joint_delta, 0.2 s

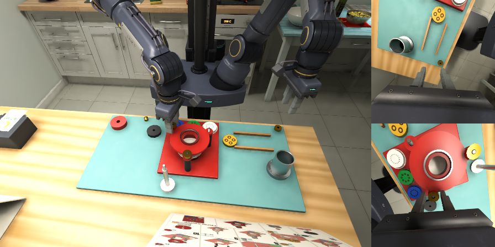R joints -10 36 21 95 -33 65 -27, 451 -55 979, 0 0 -100, 96 -28 0, 37. L joints 27 6 22 104 -24 70 -74, 386 318 1043, 0 0 -100, -97 -24 0, 37. Torso joints 512. Base. Camera 912 59 1495, -67 -10 -73, -12 99 -3

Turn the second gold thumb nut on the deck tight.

R542508560503464512231500 B500500500
